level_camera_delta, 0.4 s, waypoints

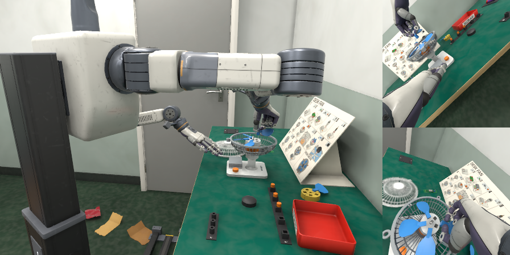R 269 310 965, -7 99 8, 73 0 69, 2, tips 18 33 107, 20 55 109, 7 45 63, -10 42 56, -22 42 51. L 22 450 1052, 8 100 -3, -94 9 33, 29, tips 56 -104 74, 26 -141 100, 4 -153 102, -18 -145 97, -40 -122 85. Base. Camera 1356, 0 29 96, 100 1 0

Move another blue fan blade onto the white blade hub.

R497512502500500500498t501507496i501492496m500500500r500500500l501499501 L500500500500500500501t500500500i500497496m500500500r500500500l500499500 B500500500
